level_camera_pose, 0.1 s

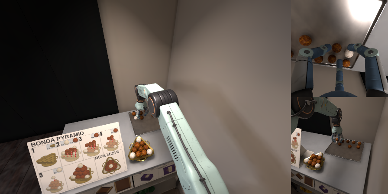R -34 663 658, 0 100 2, -100 0 0, 47, tips 0 -31 146, 27 16 147, -27 16 146. Base. Camera 739, 0 59 81, 100 0 0
R491666415500600502400500500047t500500500i500500500m500500500 B500500500

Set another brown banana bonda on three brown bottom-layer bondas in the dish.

R492669419500600503400500500047t500499500
